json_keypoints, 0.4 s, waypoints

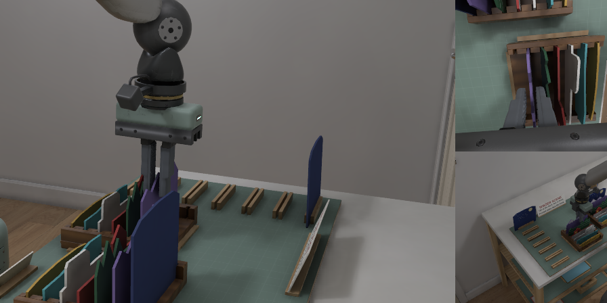R 374 190 98, -1 0 -100, -100 0 1, 12. Base. Camera 694 -639 413, -25 93 -28, 96 27 5
{"arm": {"points": [375.6, 190.0, 217.7, 390.1, 189.6, 97.5, 357.6, 189.6, 98.0]}, "base": [0.0, 0.0, 0.000]}

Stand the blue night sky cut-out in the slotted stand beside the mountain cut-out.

{"arm": {"points": [375.5, 189.7, 223.2, 390.1, 189.6, 103.0, 357.7, 189.6, 103.5]}, "base": [0.0, 0.1, 0.000]}
